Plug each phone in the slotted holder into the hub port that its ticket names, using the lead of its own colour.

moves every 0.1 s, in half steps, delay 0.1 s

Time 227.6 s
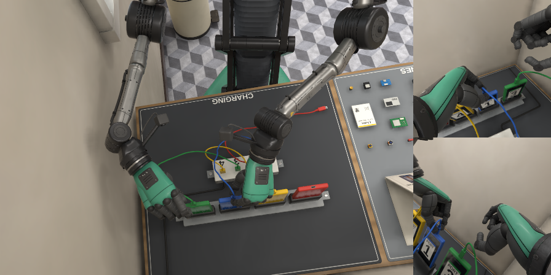C569 R470694276547578458538439430013t518527607i517566608m506543574r490540566l478539559e444676394 L497708284455589490488506599001t517465624i517443626m506455562r490457556l478459551e575673376

Lt499509500i498490499r500503504l500501503
Lt499506500m500501508r500502506l501502506
Lt499502500m500500505
Lt499500500i500499500m500500503r500500503l500500503
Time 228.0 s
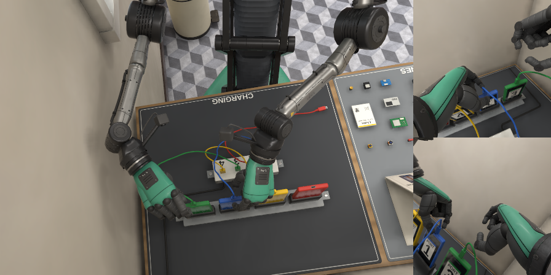C569 R470694276547578458538439430013t518527607i517566608m506543574r490540566l478539559e444676394 L497708284455589490488506599013t516473624i515434625m506456568r490460561l478460555e575673376

Lm500500502r500500502l500500502
Li500501500m500500502r500500502l500500502
Lm500500502r500500502
L502496502m500500502r500500502
L504490502m500500502l501500501
L508482503m500500502
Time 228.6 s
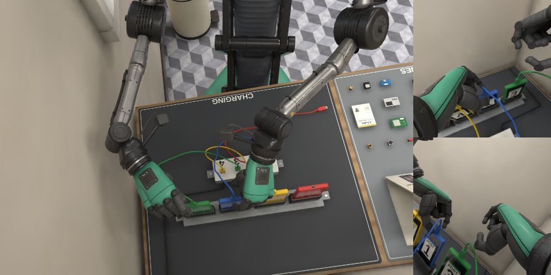C569 R470694276547578458538439430013t518527607i517566608m506543574r490540566l478539559e444676394 L497708284455589490488506599013t515473624i515433625m506456572r490460565l478461559e575673376

L514470505m500500502
L519458510
L522446518
L520442526
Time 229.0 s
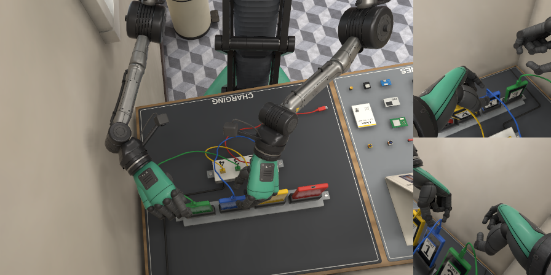C569 R470694276547578458538439430013t518527607i517566608m506543574r490540566l478539559e444676394 L500703285455589490488506599013t515473624i515433625m506457574r490460566l479461559e578673376

L519446528
L515458527
L508470521
L503484514
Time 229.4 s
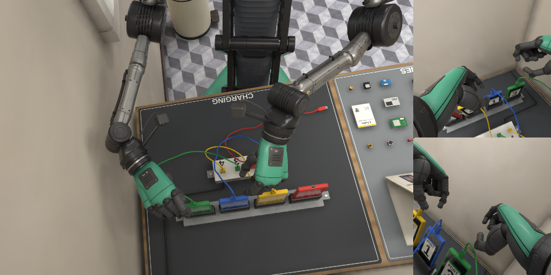C569 R470694276547578458538439430013t518527607i517566608m506543574r490540566l478539559e444676394 L504692290455589489488506599013t515473624i515433625m506457574r490460566l479461559e583674377

L501494506e508496497
L500498500
hold
hold
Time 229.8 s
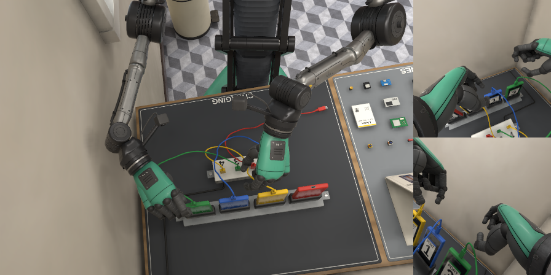C569 R470694276547578458538439430013t518527607i517566608m506543574r490540566l478539559e444676394 L504690292455589490488506599013t515473624i515433625m506457574r490460566l479461559e585673377

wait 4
Lt500501500i500498500
Lt500509502i499489502
Lt499523502i499475502
Lt500533500i500468499
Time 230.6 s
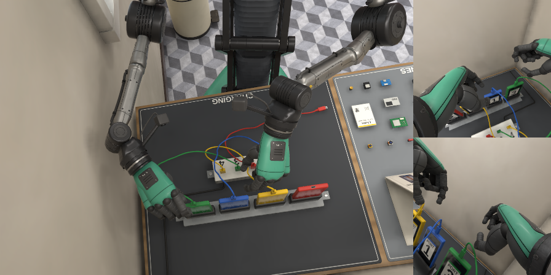C569 R470694276547578458538439430013t518527607i517566608m506543574r490540566l478539559e444676394 L504690292455589490488506599021t515478626i515427627m506457574r490460566l479461559e584673377

Lt500530497i501473496
hold
hold
Lt500503499
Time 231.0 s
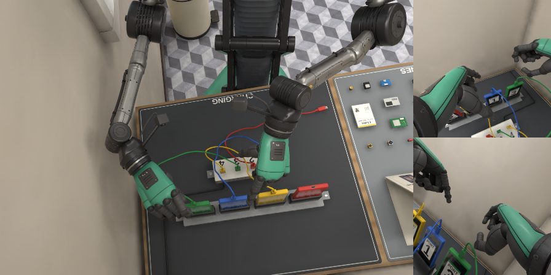C569 R470694276547578458538439430013t518527607i517566608m506543574r490540566l478539559e444676394 L504690292455589490488506599069t515510624i515395624m506457574r490460566l479461559e584673377

hold
Rt500499501i500501502
Rt500494508i498509510
Rt501480517i497524517
Rt501470516i498531514
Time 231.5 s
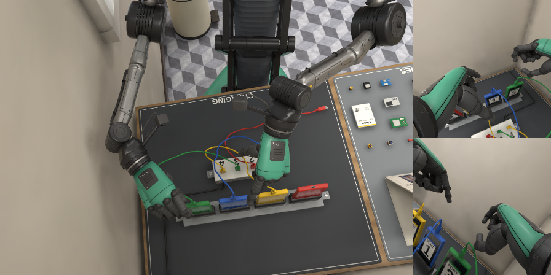C569 R470694276547578458538439430019t518524612i516572615m506543574r490540566l478539559e444676394 L504690292455589490488506599072t515512623i515395624m506457574r490460566l479461559e584673377

Rt498469508i500525506
Ri501515498
Rt497488497
Rt498494498
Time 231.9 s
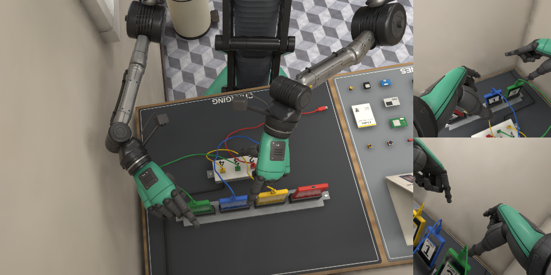C569 R470694276547578458538439430065t517492624i515601625m506543574r490540566l478539559e444676394 L504690292455589490488506599072t515512623i515395624m506457574r490460566l479461559e584673377

Rt499497499
hold
Rt500501500
Rt500509501i500498500 L500502502t500492502i499503501
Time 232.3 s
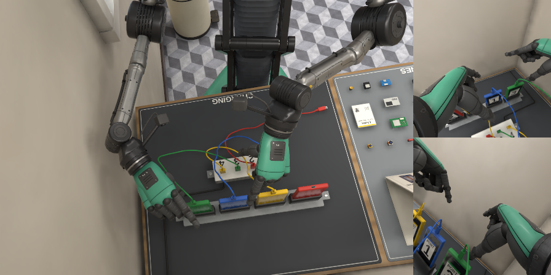C569 R470694276547578458538439430070t515487623i515601625m506543574r490540566l478539559e444676394 L504690292455589490488506599072t515512623i515395624m506457574r490460566l479461559e584673377

R504498504t500514501i500492500 L505504508500500498500t500487501i499508501
R511498505502498498500t500516501i500490500e492500503 L514508517501500494500t500485500i500511502
R521500510504494496500t500515501e486498503 L527514530503498490500t500489496i500512500
R530498515506492495500t500514500i500492499 L540524543505496486500t500490491i500512493
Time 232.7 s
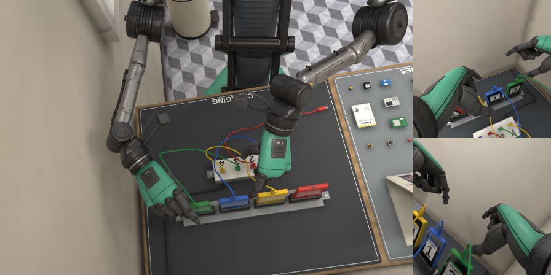C569 R471694276548577459538439430050t515502624i515591626m506543574r490540566l478539559e444676394 L506691294458590490488505599053t515498624i515404626m506457574r490460566l479461559e586674377

R540496520508490495500t500513500i499489500 L553532557506496481500t501488484i500511489
R546496524507488493500t501511500i500488500 L563536569506494477500i501511483
R551494525507486491500t501510500i500488500 L567538574508494475500t501489490i502510488
R551496525509484491500t501509500i500488500 L569540576508494475500t501489496i502510493
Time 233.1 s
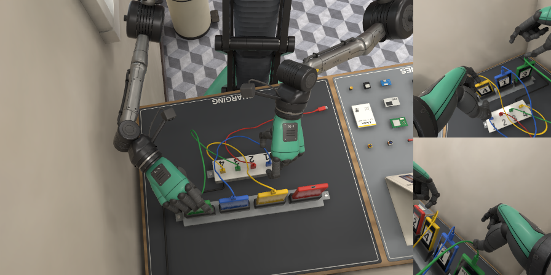C569 R479693281554577467541441430030t514516624i515579626m506543574r490540566l478539559e444676395 L518698306471595492485504599031t516485609i516421611m506457574r490460566l479461559e594676383

R551496525509484493500t500508500i500489500 L569542576508494475500t501490499i501510499e554500537
R551496525509486493500t500507500i500494500e502498500 L567544576508494475500t500497500i500501500
R551496525507486491500t501503500i500496500e494498501 L567546574510494475500t500499499i500503499m500500498r500500499l500500499
R551498525507486491500t501499500i500497500 L565550576508496477500t499504500i500503500m499500500r500500501l500501500
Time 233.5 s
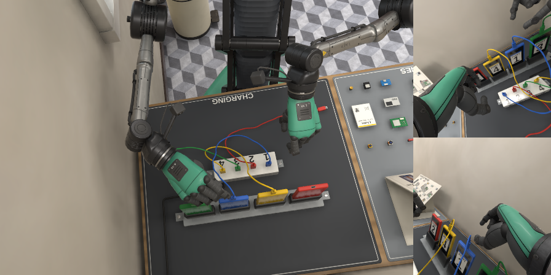C569 R491692286562575477545443431015t515526624i515568626m506543574r490540566l478539559e445677395 L533707321488599495481502598017t517475607i517429608m506457574r490460566l479461559e605677391

R551498525509486491500t501504499i501493499m500500499r500500499l501500499 L563552575506496481500t500499500m499500500
R553496525509486493500t500501500i500499500m500501500r500500501l501500500e505496493 L561556575507496483500t500497500i500504500m500500501r500500501l500500501
R551496526509486493500e499492492 L561560575505496486500t501496500i500502500
R551496525509486491500i499503500m500500501r500500501l500500501e501494492 L557562575505496488500i500501500
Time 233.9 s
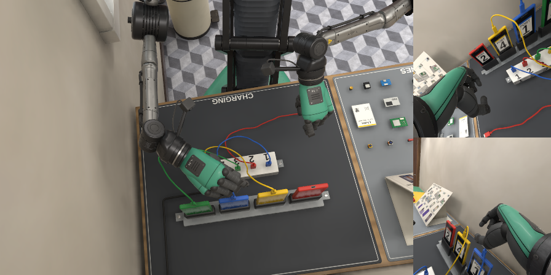C569 R501691291567573488548444432011t515528624i516564625m506544574r490540566l479539559e446677394 L546718337501600499478501598014t517474606i517433608m506457574r490460566l479461560e615676401

R551498525509484491500e505496491 L555562575505498488500t501496499i501506498m500500499r500500498l500500499
R551498525507484491500e505494489 L555560573505498488500t500499500i500501500m500499500r500500499l501500500
R548496524507486493500 L557560571503498488500t500498499i501503499l500500499
R546496522507488493500 L554556567503496490500t500501501i500498501m500500501r500500501l500500501
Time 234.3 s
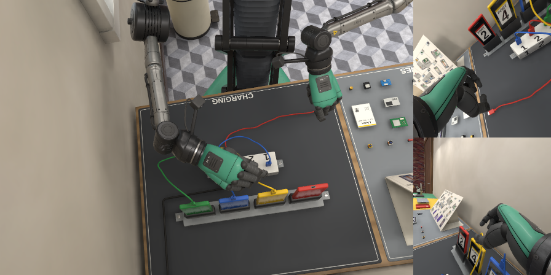C569 R512691297572569500552445435013t515527624i515566625m506544575r490540566l479539560e446675392 L558731352509600502477500597010t517471606i518436607m506456574r490460565l479461559e624672411

R542498520507488493500 L546550560503496492500
R534498517505490493500 L536540547503498492500
R523498512504494496500 L523528532
R512500505 L516516519502500496500
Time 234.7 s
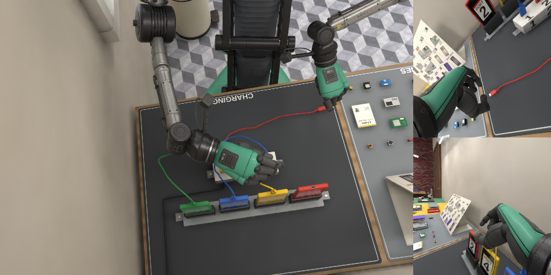C569 R520690301575566508555445436013t515527624i515566625m506544575r490540566l479539560e450675391 L567740363515599504475500597011t517472607i518435608m506457574r490460566l478461560e629668418

R506500501502498500500 L507508509l500500499
hold
hold
hold
